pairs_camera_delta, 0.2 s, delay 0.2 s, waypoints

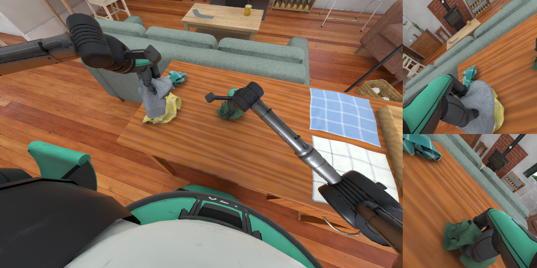R 125 -105 581, 4 45 89, 7 -89 44, 14, tips 16 31 124, 21 60 125, 4 59 125, -13 56 122, -28 57 110. L -156 -160 459, 4 47 88, -18 87 -46, 10, tips 16 -30 125, 21 -55 126, 4 -54 126, -13 -49 122, -27 -49 109. Base. Head 15 55. Camera 1277, -3 -47 -88

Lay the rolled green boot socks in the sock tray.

R: position x=+0 y=-3 z=+1 rotation rx=-1.5 ry=+0.0 rz=+0.0 grip=-14 thumb thumb_x=+0 thumb_y=+5 thumb_z=-1 index index_x=+0 index_y=-4 index_z=-1 middle middle_x=+1 middle_y=-2 middle_z=+0 ring ring_x=+0 ring_y=-3 ring_z=-1 little little_x=+0 little_y=-2 little_z=+0 | L: position x=+0 y=+0 z=+0 grip=-10 thumb thumb_x=+0 thumb_y=-23 thumb_z=-7 index index_x=-1 index_y=+12 index_z=-4 middle middle_x=+1 middle_y=+7 middle_z=-3 ring ring_x=+0 ring_y=+2 ring_z=-1 little little_x=+0 little_y=+0 little_z=+0 | base forward=+0 left=+0 turn_left=+0.0
